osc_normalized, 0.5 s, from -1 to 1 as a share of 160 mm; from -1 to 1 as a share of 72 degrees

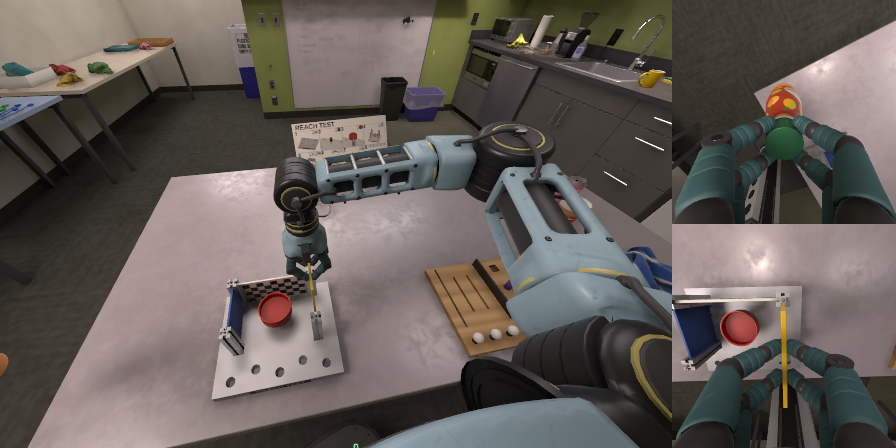R 427 -113 986, 0 -1 -100, -27 -96 1, 0, tips 19 -7 130, 19 8 131, -19 8 131, -19 -7 131. L 491 471 1146, 0 0 -100, 74 -67 0, 16, tips 19 16 130, 19 -16 130, -19 -13 130, -19 12 130. Base. Camera 129 -33 1425, 64 -31 -71, -43 -90 0

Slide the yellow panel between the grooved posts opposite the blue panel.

[0.000, -0.003, -0.060, 0.001, 0.003, 0.001, 1.00, 0.000, 0.000, 0.000, 0.000, 0.000, 0.000, 0.000, 0.000, 0.000, 0.000, 0.000, 0.000, 0.000, 0.000, 0.000, 0.000, 0.000, 0.000, 0.99, 0.000, 0.000, 0.000, 0.000, 0.000, 0.000, 0.000, 0.000, 0.000, 0.000, 0.000, -0.006, 0.000, 0.000, 0.000]
